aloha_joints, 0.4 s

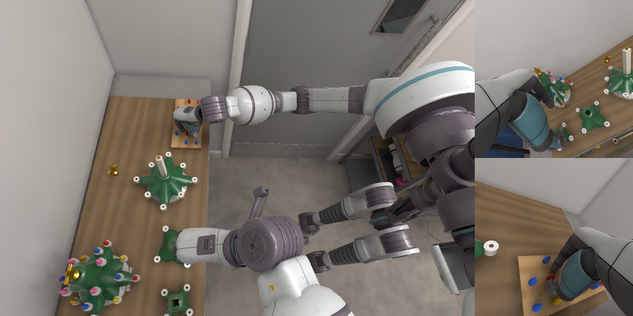R joints 28 39 -12 110 11 -94 58, 655 -429 56, 0 0 -100, 74 -67 0, 7, tips 21 39 153, 24 77 155, 8 54 93. L joints 117 47 -96 124 63 -77 77, 621 83 336, 0 0 -100, -100 9 0, 35, tips 22 -20 153, 22 -96 154, 8 -55 93. Torso joints 540. Base. Camera 614 178 995, -14 -44 -88, -99 12 10
[2.035, 0.815, -1.683, 2.172, 1.103, -1.353, 1.341, 0.30, 0.022, -0.020, 0.153, 0.022, -0.096, 0.154, 0.008, -0.055, 0.093, 0.491, 0.679, -0.207, 1.913, 0.187, -1.632, 1.005, 0.06, 0.021, 0.039, 0.153, 0.024, 0.077, 0.155, 0.008, 0.054, 0.093, 0.540, 0.000, 0.000, 0.000]

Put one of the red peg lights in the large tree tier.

[2.034, 0.815, -1.683, 2.171, 1.103, -1.352, 1.341, 0.30, 0.021, -0.019, 0.153, 0.022, -0.096, 0.154, 0.008, -0.055, 0.093, 0.490, 0.679, -0.207, 1.914, 0.186, -1.631, 1.005, 0.00, 0.021, 0.045, 0.153, 0.024, 0.071, 0.155, 0.008, 0.054, 0.093, 0.540, 0.000, 0.000, 0.000]
